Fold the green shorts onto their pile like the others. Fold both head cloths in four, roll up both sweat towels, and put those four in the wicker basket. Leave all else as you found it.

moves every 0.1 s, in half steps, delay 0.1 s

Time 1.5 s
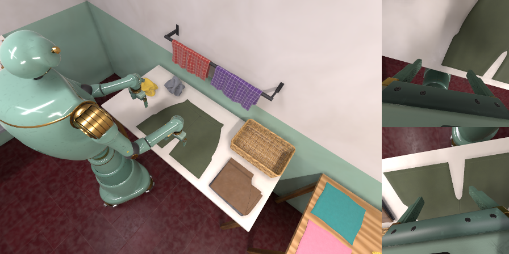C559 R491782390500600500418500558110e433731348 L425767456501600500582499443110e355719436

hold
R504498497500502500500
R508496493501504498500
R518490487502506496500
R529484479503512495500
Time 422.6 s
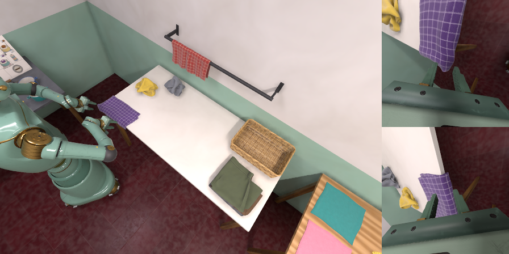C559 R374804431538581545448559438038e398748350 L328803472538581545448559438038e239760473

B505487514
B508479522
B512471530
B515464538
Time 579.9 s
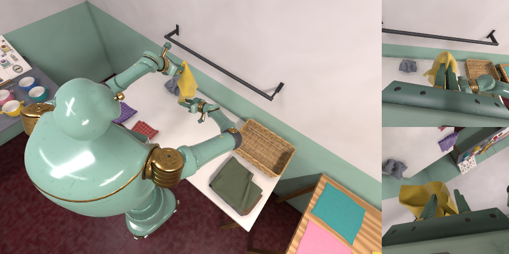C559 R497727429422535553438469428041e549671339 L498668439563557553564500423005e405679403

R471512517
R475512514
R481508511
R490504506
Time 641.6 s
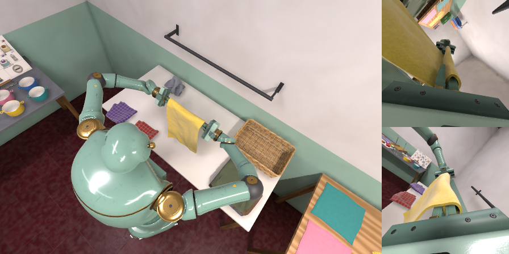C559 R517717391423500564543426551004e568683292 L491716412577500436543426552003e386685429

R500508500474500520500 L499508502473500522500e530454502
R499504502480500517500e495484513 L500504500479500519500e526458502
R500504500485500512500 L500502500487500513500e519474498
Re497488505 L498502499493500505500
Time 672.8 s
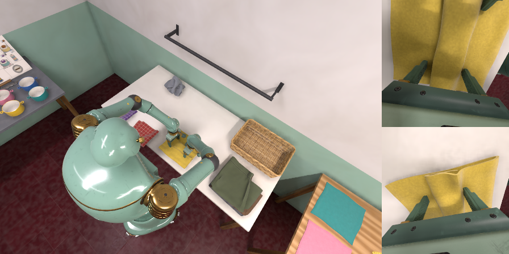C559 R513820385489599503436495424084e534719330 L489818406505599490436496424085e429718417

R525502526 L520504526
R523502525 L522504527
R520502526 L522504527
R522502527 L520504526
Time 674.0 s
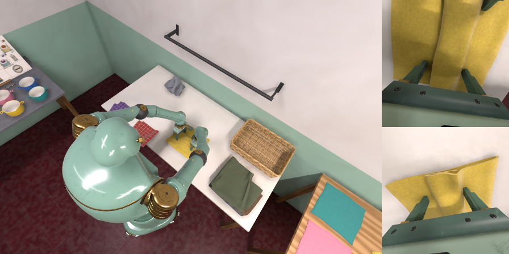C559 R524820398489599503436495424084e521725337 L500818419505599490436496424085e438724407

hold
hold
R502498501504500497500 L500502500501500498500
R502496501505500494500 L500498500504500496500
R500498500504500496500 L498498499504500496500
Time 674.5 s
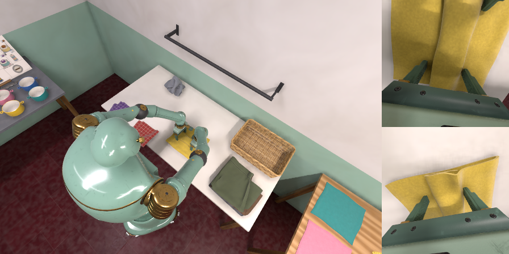C559 R525819398490599504436497424084e524724336 L500818419506599491436497423085e437724409

R498498499505500498496 L498498499504500497494
R497498496 L496500498
R497498496501500498494 L496500496500500500490
R496500496 L496500496
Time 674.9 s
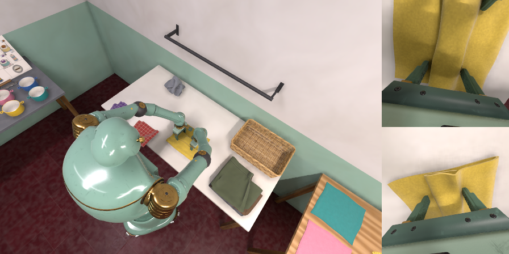C559 R524819398492599507436500423080e526723334 L499818419508599493436500423079e436723410

R496500496500500500494 L496500496500500500494
R494500495 L495500493
R495500493500500500494 L495500493500500500494
R496500494e506492501 L496500496e499490506
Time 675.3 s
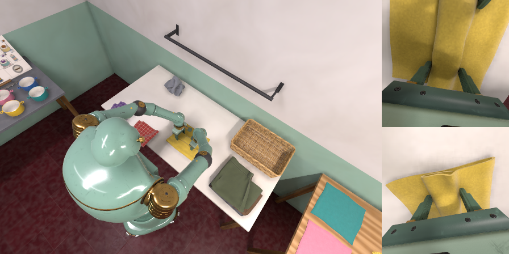C559 R523819397492599507436500424061e528722333 L498818418508599493436500423062e435722412

R496500496500500500494 L496500496500500500494
R496500496 L495500493
R495500493500500500494 L495500493500500500494
R495500493 L496500496
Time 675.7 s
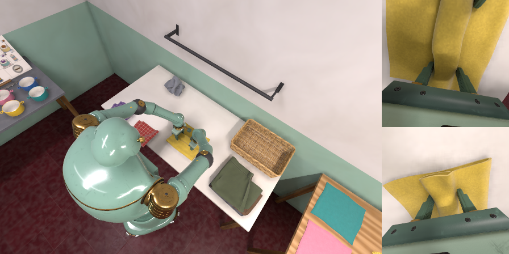C559 R522819396492599507436500424049e529721333 L497818416508599493436500424049e434721413

R496500496500500500495 L496500496500500500495
R496500496 L496500496
R496500496 L496500496
R497500496
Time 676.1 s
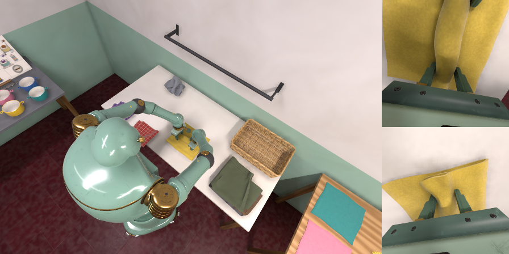C559 R521819395492599507435500424044e530721333 L497818416508599493436500423044e434720414

hold
hold
R497500496500500500494 L497500496500500500494
R496498494500500500490 L496500494500500500490
R496498494500500500494 L495500493
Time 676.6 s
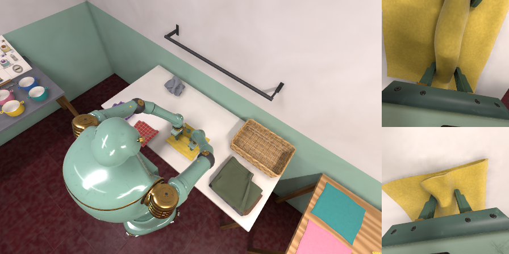C559 R521819394492599506436500424035e531720332 L496818415508599493436500424034e433720414

R496500496500500500490 L494500495500500500492
R494500495 L494500495
R494500495500500500497 L496500496500500500495
R494500495 L496498496
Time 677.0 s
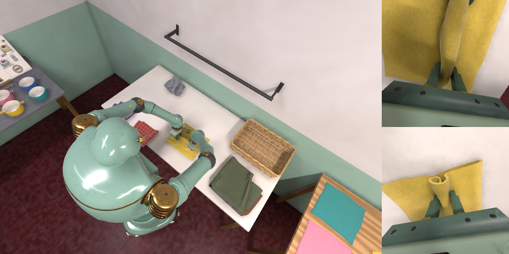C559 R520819393492600506436500424025e531720332 L495818414508599493436500424027e433719415

R496500496500500500494 L496498496501500498494
R496498494 L496500496
R496498494500500500494 L496500496500500500494
R496500494 L496498496
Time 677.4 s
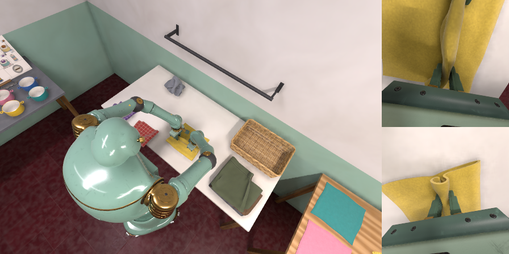C559 R519819392492599507436500424014e532719331 L494818413509599493436500424013e432719416

L496498496
R499498497
hold
hold
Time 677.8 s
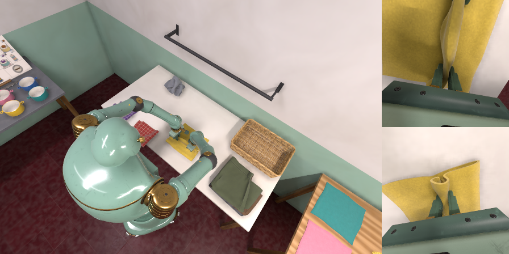C559 R519818391492599507436500424014e533719331 L494817412508599493436500423013e431718416

R498500499500500500493 L498500499500500500493
hold
hold
R501498498
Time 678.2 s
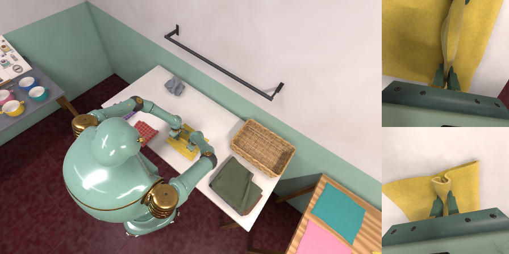C559 R518819391492599507436500424011e533719331 L494817412508599493436500423010e431718416

R501498498500500500494 L498498499500500500495
L498498499500500500495
L500498500
R500498500 L500498500
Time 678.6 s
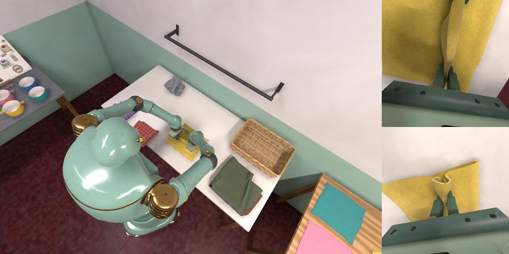C559 R518818391492599507436500423010e533719331 L493817412508599493436500423009e431718416

R500496500
L500498500
hold
hold
R499496497 L498496499
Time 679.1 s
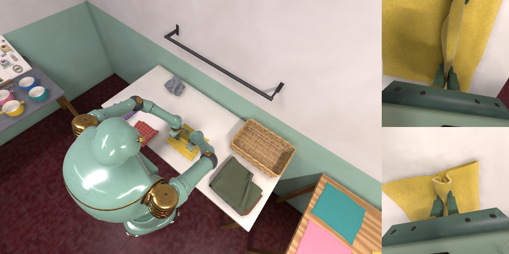C559 R519818391492599507436500423010e533719331 L494817412508599493436500423009e431718416

R497492496 L497492496
R495486493 L494486495
R492484489 L491482491
R488484485 L488484485
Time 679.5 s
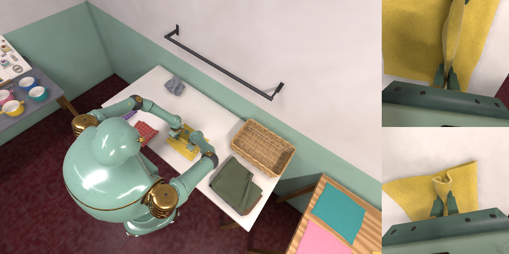C559 R518816390492599507436500423010e535716330 L493815411508599493436500423009e430715418

R483486480 L483486480
R479490476e513480497 L479488476
R476492472e513478497 L476490472
R475494469 L473494469
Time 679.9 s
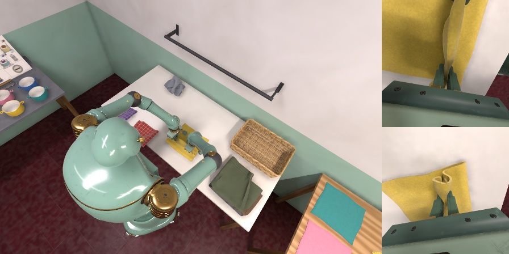C559 R514813386493599507436501423010e538712329 L489812406509599493436500424009e428712421

R473494469 L475496469
R474498467e512500486 L475498469e484504505
R477500470e510512480 L474500471e484508505
R476500472 L476500472e488502505
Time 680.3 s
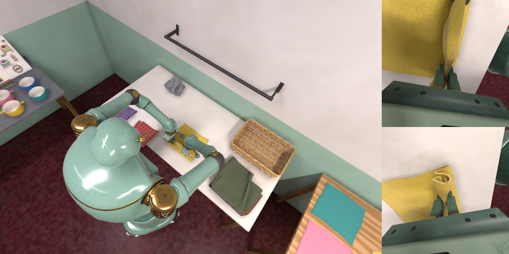C559 R508812379492599507436500424010e541711326 L483811400508599493436500424009e425712423

R474502471 L477500470
R476500472 L476500472
R477500470 L476500472
R477502470 L476500472
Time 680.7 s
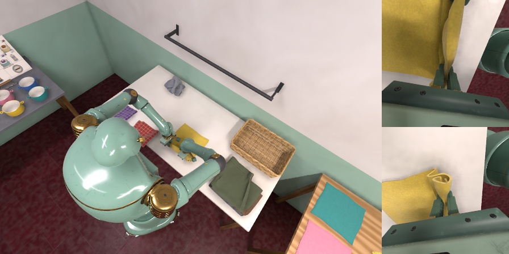C559 R503813373493599507436501424010e542712325 L478812394508599493436500424009e423712424

R476504472499500502500 L476502472499500502500
R476506472496500503500 L476506472
R478508473496500503500 L478510473498500504500
R480510477496500503500 L480510477
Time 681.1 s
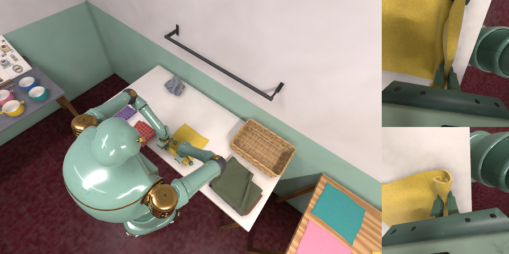C559 R499814367491599506436499424010e543713324 L474812388508599492436499423009e422712424

R485510481 L485508481499500502500
R490506488 L490506488497500501500
R495502493 L495504493
R497502496
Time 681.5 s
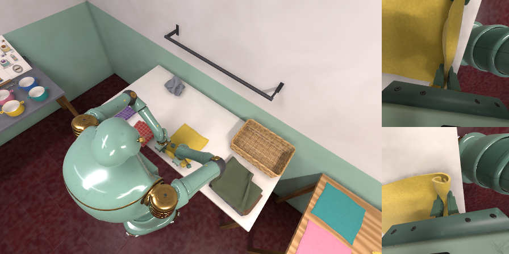C559 R495816363490599505436497424010e542715323 L470815384506599491436497423009e422715423

hold
R500498500499500502500 L498498499
hold
hold
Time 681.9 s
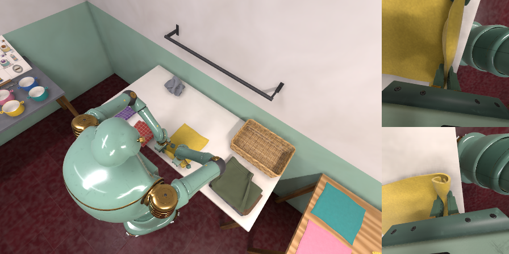C559 R495816363490599504436496423010e542715323 L470815384506599491436497423009e421714424

R500502500497500501500 L500500500498500504500
R500502500494500504500 L500502500495500506500
R500504500488500510500 L502504501488500510500
R502506501484500514500 L501506503484500514500
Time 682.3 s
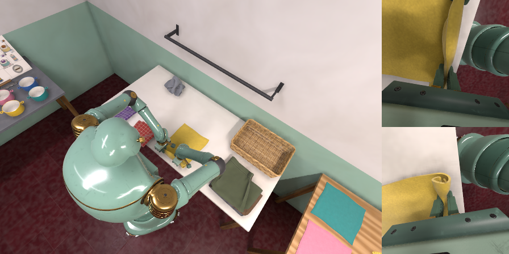C559 R495816363487599501436493424010e542715324 L470815384503599488436492424009e422715423

R502506501480500517500 L501506503480500517500
R502504501478500518500 L501504503478500518500
R502504501478500518500 L502502501477500520500
R503502504478502518500 L502502501477500520500
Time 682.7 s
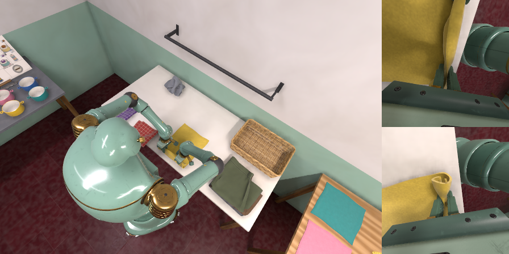C559 R496817363477596488438476426010e540717324 L471816385492597475437476426009e423717422

R503502504478502518500 L501502503478500518500
R502500501478500518500 L501502503478500518500
R502498501480500517500 L501500503479500519500
R504498502481500515500 L501498503483500516500
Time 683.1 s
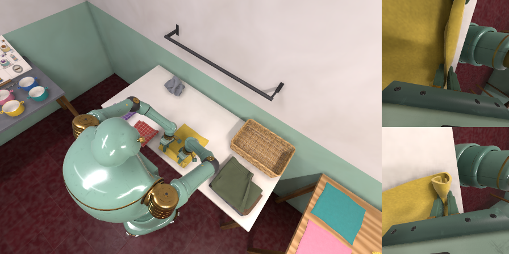C559 R496818364462588471443453433010e534724327 L471817385478588457443453433009e427724416

R502500501486500511500 L502498501487500512500
R502500501492500507510 L502498501492500507510
R503498504496500503506 L503498504496500503508
R507498508 L505496507
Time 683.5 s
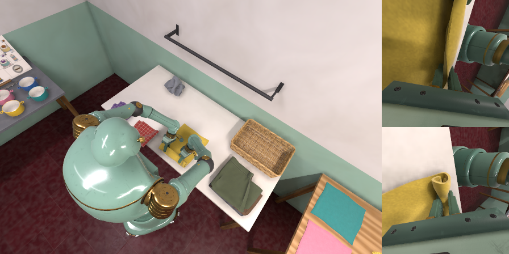C559 R497817365455582463447443437020e529727329 L472816386472582450447443437019e430727412

R508496511 L508494511500500500504
R509496509500500500504 L508494511500500500508
R509494509 L509494509
R507494508501500498506 L509494509500500500504
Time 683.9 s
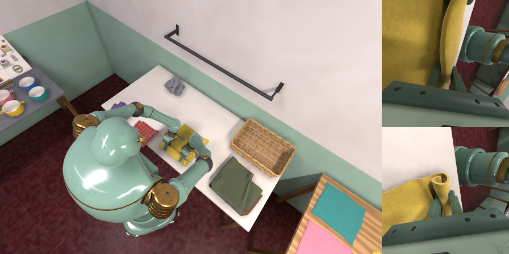C559 R498816367455581463447442438024e528727330 L473815388472582450447443437025e431726412

R508494511 L509494509503500499500
R508496511504500497504 L509496509504500497503
R508496511 L508498511504500497500
R510496512504500497504 L508498511504500497504
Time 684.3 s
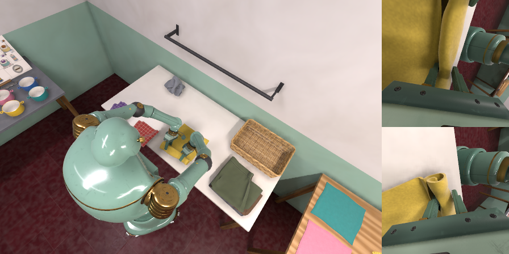C559 R500815369456583464446444437032e528726331 L475814390473583451446444437032e432726411

R508498511504500496500 L508496511504500497500
R508498511 L509498509504500497500
L506498505
hold
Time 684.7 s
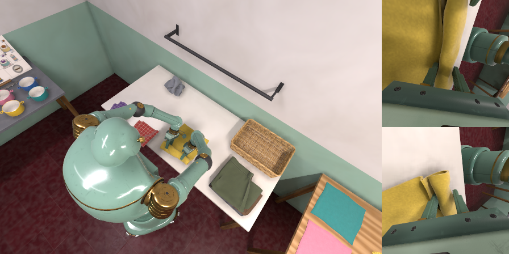C559 R502815372458584466445447436036e527726332 L477814393474584453445447435036e433725411

hold
hold
R500502500
hold
R499504497
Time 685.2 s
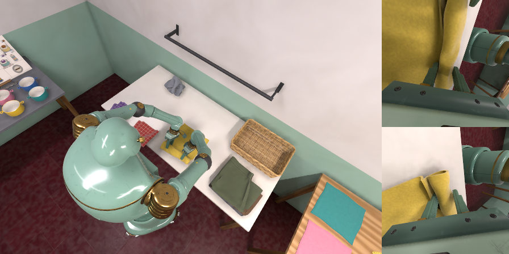C559 R502815372458584466445447436036e527726332 L477814393474584453445447435036e433725411

R499508497
R497506496
R496504496
R493504492
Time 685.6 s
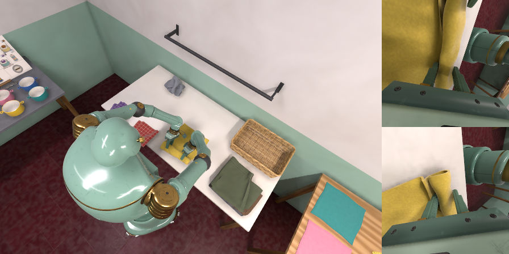C559 R502816371458584466445447436036e526727332 L477814393474584453445447435036e433725411

R491502487
R489504486
R489504486500500500500
R491502487
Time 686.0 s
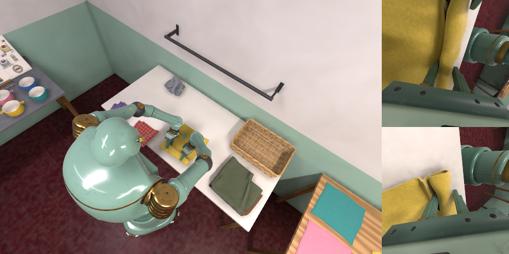C559 R501816370458584466445447435036e528726331 L477814393474584453445447435036e433725411

R491504487
R490504488 L500500500
R490502488
R490502488
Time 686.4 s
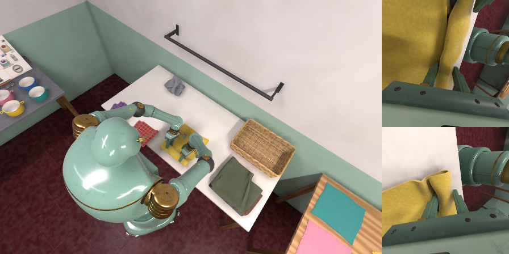C559 R499816368459585467445447435036e531726329 L477814393474584453445447435036e433725411

R492504489
hold
R496502494
hold
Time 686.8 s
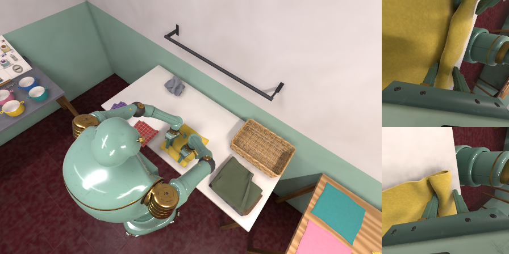C559 R498816366459585467445448435036e532725328 L477814393474584453445447435036e433725411

hold
hold
R497502496501500498500 L500500500503500499500
R499502497504500497503 L500500500504500496503
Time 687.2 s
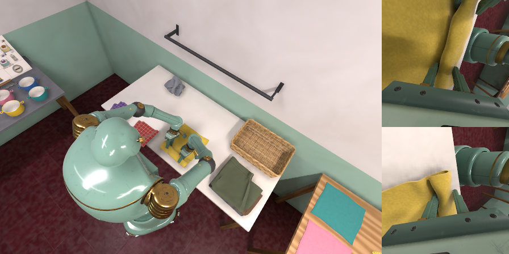C559 R498816366459585467445448435036e532725328 L477814393474585454445448435036e433725411

R500500500508500493500 L499500502508500493500
R504498502513500488505 L501498503512500490504
R506496505516500486500 L503498504516500486500
R507494508519500485505e522472496 L504500504520500483505
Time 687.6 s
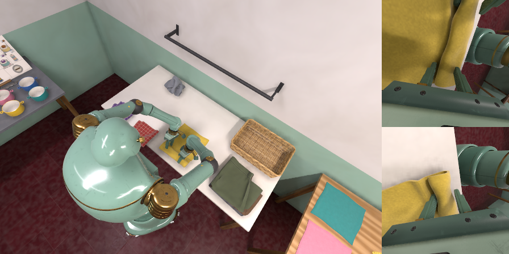C559 R498816366465590473442456431043e535723326 L478814393480589460442456431043e430723414

R510494512520498483500 L505500507520500483500
R512494515520498483504 L505500507520500483504
R515494519519500485500 L507498508520500483500
R517496520518500487504 L509498509517500484503e496476512
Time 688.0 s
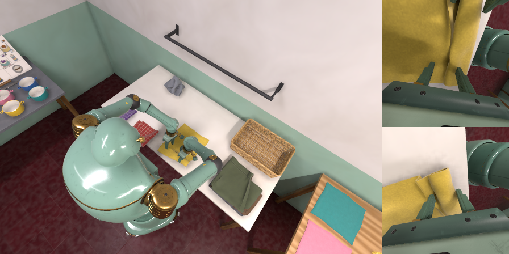C559 R501815370478597489437477426052e539717326 L479814395493597476437477426052e426717420

R518498522518500487500 L512496513515500488500e501480507
R521498524515500488500 L512496515514500489503e502486505
R523498525513500488500 L513498518513500488500
R522496527512500490504 L517498520512500490500
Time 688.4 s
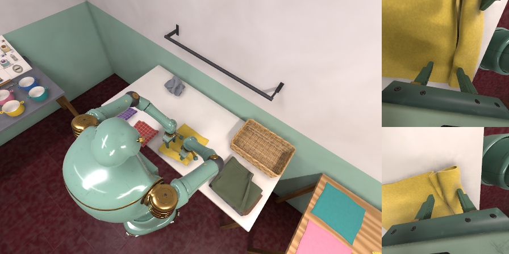C559 R506815375487599500436492424056e540715326 L482814398503599487436492424058e426714422

R520496526510500494500 L515498519511500492500
R518498522507500495500 L514498516508500493500
R512498515505500494500 L510498512504500496500
R507498508 L505498507
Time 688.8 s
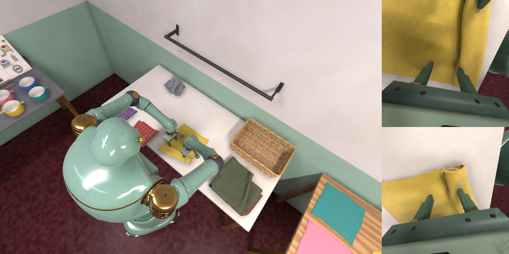C559 R510814380492599506436499423060e540714326 L485813402508599493436499424058e426713422

L503498504503500499500
R502500501
L499500497500500500500
hold
